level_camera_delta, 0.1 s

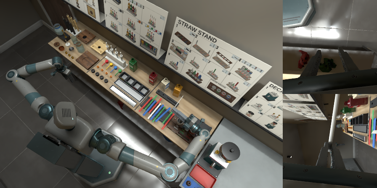R 209 1206 491, -71 -3 70, -19 97 -16, 11. L -675 1403 872, 0 100 0, -88 0 47, 55. Base. Camera 1488, -1 89 46, 100 2 0

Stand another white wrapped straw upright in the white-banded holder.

R527486469479530540489 L500500500500500500500 B500500500
